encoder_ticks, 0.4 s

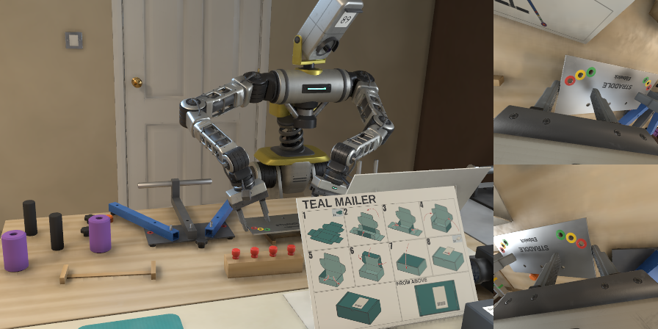R joints 65 64 -81 79 101 -69 12, 461 -365 56, 2 32 -95, -5 -94 -32, 59. L joints 66 -12 -78 48 72 -71 54, 475 -164 54, -2 -32 -95, -4 -95 32, 59. Torso joints 420. Base. Camera 1816 -946 670, -89 36 -28, 36 93 4
2786,2781,1126,2943,3201,1258,2180,59,2796,1907,1164,2592,2868,1241,2660,59,420,0,0,2048

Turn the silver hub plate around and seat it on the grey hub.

2801,2782,1135,2963,3206,1241,2199,58,2809,1921,1177,2626,2875,1227,2674,57,420,0,0,2048
